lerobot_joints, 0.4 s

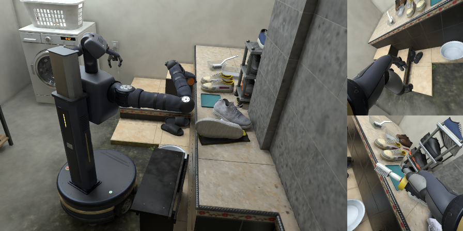R joints 86 73 -65 121 54 -92 65, 520 -376 834, 17 -11 -98, 89 -41 20, 0, tips 66 96 78, 21 45 90, 5 41 84, -11 40 79, -29 45 71. L joints 78 63 -50 117 84 -85 22, 490 241 835, 0 0 -100, -87 49 0, 50, tips 15 -14 124, 23 -79 125, 6 -79 125, -10 -40 66, -22 -39 60. Torso joints 400. Base. Camera -882 -1062 1564, 74 41 -53, 52 -85 6
{"right_j1.pos": 86.5, "right_j2.pos": 73.3, "right_j3.pos": -65.2, "right_j4.pos": 121.4, "right_j5.pos": 53.8, "right_j6.pos": -92.2, "right_j7.pos": 64.7, "right_grip.pos": 0, "right_thumb_x.pos": 65.8, "right_thumb_y.pos": 96.0, "right_thumb_z.pos": 77.9, "right_index_x.pos": 21.3, "right_index_y.pos": 45.3, "right_index_z.pos": 89.6, "right_middle_x.pos": 4.7, "right_middle_y.pos": 40.5, "right_middle_z.pos": 84.4, "right_ring_x.pos": -11.2, "right_ring_y.pos": 39.6, "right_ring_z.pos": 79.3, "right_little_x.pos": -28.8, "right_little_y.pos": 44.6, "right_little_z.pos": 71.4, "left_j1.pos": 78.1, "left_j2.pos": 63.1, "left_j3.pos": -49.8, "left_j4.pos": 116.8, "left_j5.pos": 84.5, "left_j6.pos": -84.6, "left_j7.pos": 21.5, "left_grip.pos": 52, "left_thumb_x.pos": 15.1, "left_thumb_y.pos": -14.5, "left_thumb_z.pos": 124.0, "left_index_x.pos": 23.4, "left_index_y.pos": -79.4, "left_index_z.pos": 124.9, "left_middle_x.pos": 6.4, "left_middle_y.pos": -79.1, "left_middle_z.pos": 125.0, "left_ring_x.pos": -9.8, "left_ring_y.pos": -40.3, "left_ring_z.pos": 65.7, "left_little_x.pos": -21.6, "left_little_y.pos": -39.1, "left_little_z.pos": 59.5, "t1.pos": 399.8, "forward.pos": 0.0, "left.pos": 0.0, "turn_left.pos": 0.0}

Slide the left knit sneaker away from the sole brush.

{"right_j1.pos": 86.5, "right_j2.pos": 73.3, "right_j3.pos": -65.2, "right_j4.pos": 121.4, "right_j5.pos": 53.9, "right_j6.pos": -92.3, "right_j7.pos": 64.7, "right_grip.pos": 0, "right_thumb_x.pos": 64.1, "right_thumb_y.pos": 95.4, "right_thumb_z.pos": 80.0, "right_index_x.pos": 21.3, "right_index_y.pos": 43.7, "right_index_z.pos": 85.0, "right_middle_x.pos": 4.7, "right_middle_y.pos": 40.3, "right_middle_z.pos": 78.2, "right_ring_x.pos": -11.2, "right_ring_y.pos": 39.5, "right_ring_z.pos": 74.1, "right_little_x.pos": -28.9, "right_little_y.pos": 44.5, "right_little_z.pos": 69.6, "left_j1.pos": 78.1, "left_j2.pos": 63.1, "left_j3.pos": -49.8, "left_j4.pos": 116.8, "left_j5.pos": 84.5, "left_j6.pos": -84.6, "left_j7.pos": 21.5, "left_grip.pos": 52, "left_thumb_x.pos": 15.0, "left_thumb_y.pos": -15.0, "left_thumb_z.pos": 124.0, "left_index_x.pos": 23.5, "left_index_y.pos": -79.1, "left_index_z.pos": 124.9, "left_middle_x.pos": 6.1, "left_middle_y.pos": -78.6, "left_middle_z.pos": 125.0, "left_ring_x.pos": -9.8, "left_ring_y.pos": -40.5, "left_ring_z.pos": 65.7, "left_little_x.pos": -21.4, "left_little_y.pos": -39.4, "left_little_z.pos": 59.4, "t1.pos": 399.8, "forward.pos": 2.9, "left.pos": 0.0, "turn_left.pos": -1.3}
